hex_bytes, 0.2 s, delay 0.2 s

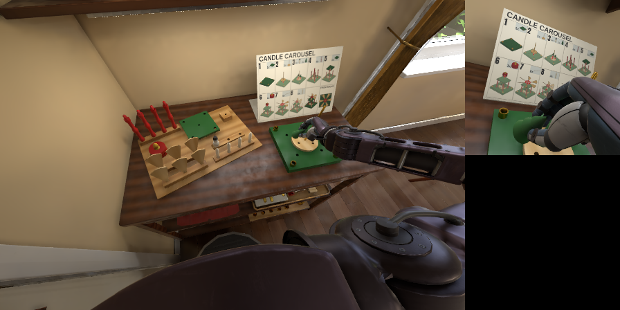R 257 446 390, -30 89 35, 29 -26 92, 11, tips 12 28 105, 20 53 106, 6 51 105, -8 34 52, -18 33 47. Base. Camera 604, 0 84 55, 100 0 0

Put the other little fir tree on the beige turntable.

6D88FC88E8B9622975FFF800800800800800800800800800800800800800800800800800800
